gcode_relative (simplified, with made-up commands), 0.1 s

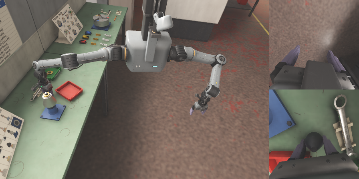R 135 -777 928, 0 1 -100, -46 -89 0, 56. L 297 444 844, 0 0 -100, 0 -100 0, 94. Base. Camera 1147 -259 2043, -68 12 -72, 9 99 8

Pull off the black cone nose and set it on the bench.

T1 G91 G1 X-0.2 Y0.1 Z-4.9 A-0.2 B-0.1 C0.0 S45.8
